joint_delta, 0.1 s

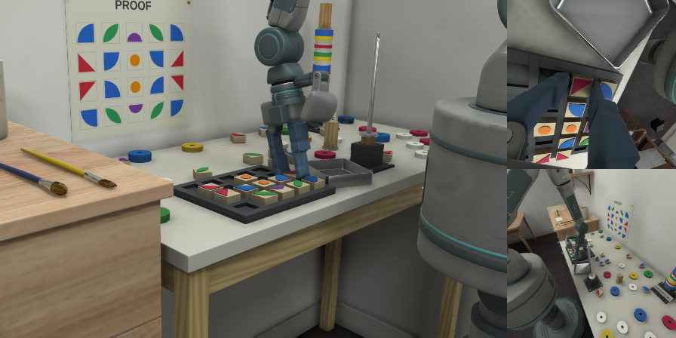R joints -9 46 120 10 31 -82, 404 83 37, -29 4 -96, -95 14 29, 37. Torso joints 229. Base. Camera -150 1013 348, 56 -78 -28, -80 -59 4

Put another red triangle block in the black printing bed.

R501479506495514505500 B500500500
